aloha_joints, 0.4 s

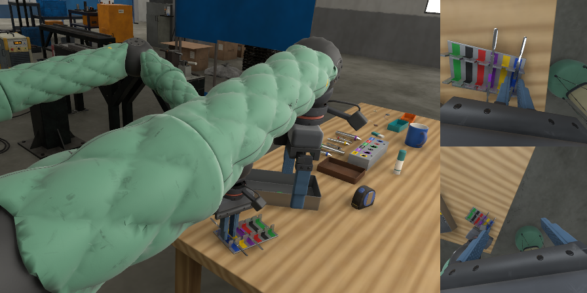R joints 105 12 -90 72 102 -97 61, 874 101 295, 0 0 -100, 0 -100 0, 110. L joints 107 49 -120 105 96 -71 -3, 773 288 28, 0 0 -100, -81 -58 0, 15. Torso joints 609. Camera 754 -448 601, -2 91 -41, 100 5 6
[1.873, 0.860, -2.096, 1.828, 1.683, -1.236, -0.051, 0.14, 1.826, 0.209, -1.574, 1.263, 1.787, -1.688, 1.067, 1.00, 0.609]

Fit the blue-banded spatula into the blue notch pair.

[1.881, 0.864, -2.091, 1.831, 1.689, -1.248, -0.053, 0.14, 1.826, 0.209, -1.574, 1.264, 1.787, -1.688, 1.067, 1.00, 0.609]
